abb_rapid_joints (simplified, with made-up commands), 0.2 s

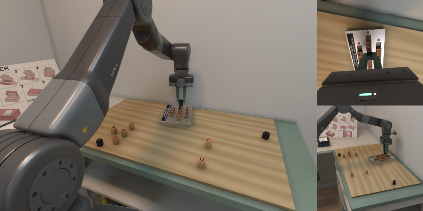R joints 8 62 47 0 71 -10, 726 -164 91, -1 0 -100, 3 -100 0, 17. Torso joints 497. Camera -87 -232 423, 89 20 -41, 20 -98 -4
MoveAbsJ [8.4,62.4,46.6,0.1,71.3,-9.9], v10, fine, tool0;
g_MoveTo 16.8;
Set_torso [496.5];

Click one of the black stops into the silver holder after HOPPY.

MoveAbsJ [10.3,65.6,40.7,0.1,73.6,-10.2], v200, fine, tool0;
g_MoveTo 0.0;
